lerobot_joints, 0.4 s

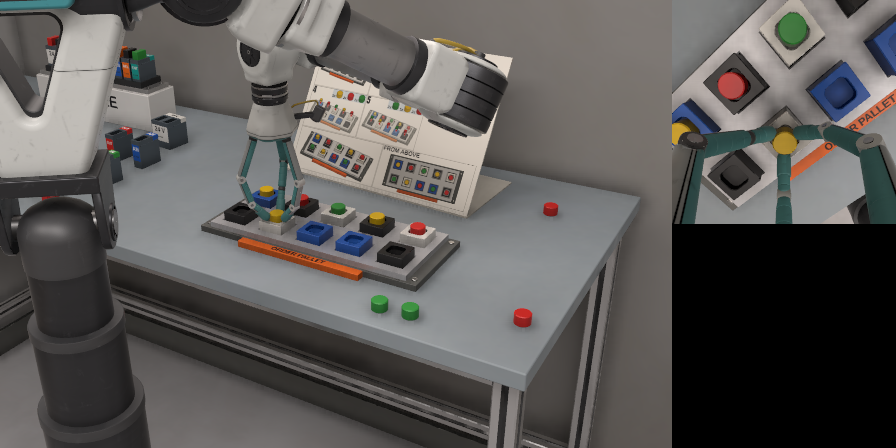R joints 15 60 -29 118 -121 95 57, 356 -282 50, 0 -1 -100, -95 31 0, 22, tips 0 -16 199, 15 9 200, -16 9 199. Torso joints 454. Base. Camera -938 -256 675, 89 -9 -45, -11 -99 -2
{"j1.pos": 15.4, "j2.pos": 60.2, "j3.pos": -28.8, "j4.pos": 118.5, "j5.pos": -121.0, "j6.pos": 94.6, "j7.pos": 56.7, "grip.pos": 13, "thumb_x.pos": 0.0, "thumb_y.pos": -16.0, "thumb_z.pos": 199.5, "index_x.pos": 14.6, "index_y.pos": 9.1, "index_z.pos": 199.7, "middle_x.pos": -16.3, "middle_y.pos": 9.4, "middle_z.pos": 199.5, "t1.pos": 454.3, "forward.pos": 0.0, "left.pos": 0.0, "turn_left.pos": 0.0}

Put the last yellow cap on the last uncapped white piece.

{"j1.pos": 15.6, "j2.pos": 60.3, "j3.pos": -28.6, "j4.pos": 118.8, "j5.pos": -120.6, "j6.pos": 95.0, "j7.pos": 56.9, "grip.pos": 16, "thumb_x.pos": 0.0, "thumb_y.pos": -19.5, "thumb_z.pos": 199.1, "index_x.pos": 16.8, "index_y.pos": 10.5, "index_z.pos": 199.7, "middle_x.pos": -18.5, "middle_y.pos": 10.8, "middle_z.pos": 199.5, "t1.pos": 454.3, "forward.pos": -0.1, "left.pos": 0.1, "turn_left.pos": 0.0}
